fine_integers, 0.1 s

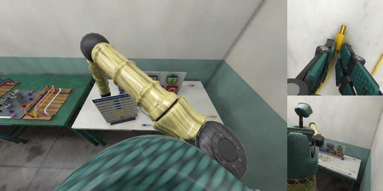R 764 -62 22, 4 6 -100, 87 -50 1, 14. Base. Head -34 49. Camera 115 -44 872, 54 -36 -76, -56 -83 0
76445,-6197,2193,-26890,-15585,-1019,1407,0,0,0,-5912,8626

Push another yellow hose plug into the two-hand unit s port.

76464,-6186,2185,-26898,-15587,-1041,9,-11,0,-1,-5893,8627
